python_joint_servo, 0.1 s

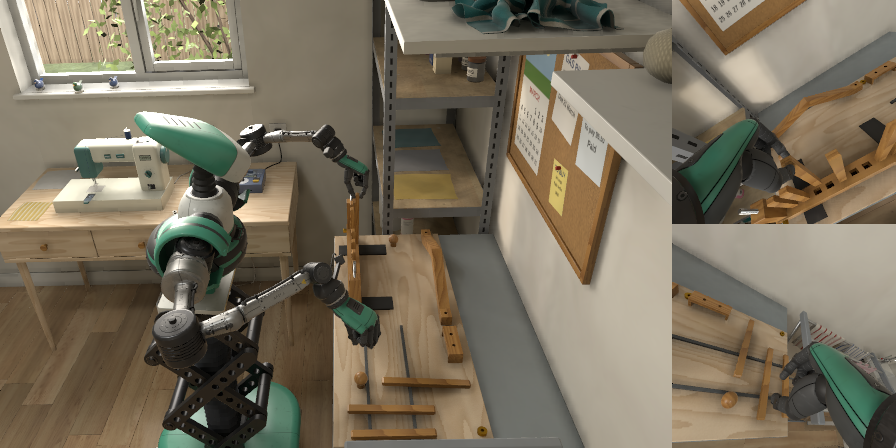R joints 77 88 -64 124 63 -76 57, 459 -369 205, 0 -1 -100, 94 -34 0, 12, tips 15 28 125, 15 66 125, 7 43 74, -10 40 66, -21 39 59. L joints 95 81 -71 123 81 -72 46, 464 262 268, 1 -16 -99, -100 2 -1, 1, tips 15 -35 124, 16 -58 125, 7 -45 65, -10 -42 58, -22 -41 52. Torso joints 277. Base. Camera 428 -1417 1185, -2 85 -52, 100 0 -3
right.servo_j([1.344, 1.543, -1.118, 2.160, 1.100, -1.321, 0.998])
right.gripper.move(0.012)
right.move_thumb(0.015, 0.028, 0.125)
right.move_index(0.015, 0.066, 0.125)
right.move_middle(0.007, 0.043, 0.074)
right.move_ring(-0.010, 0.040, 0.066)
right.move_little(-0.021, 0.039, 0.059)
left.servo_j([1.650, 1.417, -1.244, 2.152, 1.405, -1.248, 0.807])
left.gripper.move(0.001)
left.move_thumb(0.015, -0.035, 0.124)
left.move_index(0.016, -0.058, 0.125)
left.move_middle(0.007, -0.045, 0.065)
left.move_ring(-0.010, -0.042, 0.058)
left.move_little(-0.022, -0.041, 0.052)
torso.move(0.277)
base.move(0.000, 0.000, 0.000)

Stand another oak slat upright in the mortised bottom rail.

right.move_thumb(0.015, 0.028, 0.124)
right.move_index(0.015, 0.065, 0.125)
right.move_middle(0.007, 0.044, 0.074)
left.servo_j([1.644, 1.460, -1.239, 2.191, 1.414, -1.253, 0.815])
left.gripper.move(0.000)
left.move_thumb(0.016, -0.041, 0.122)
left.move_index(0.017, -0.053, 0.124)
left.move_middle(0.007, -0.044, 0.065)
left.move_ring(-0.010, -0.043, 0.058)
left.move_little(-0.021, -0.041, 0.053)
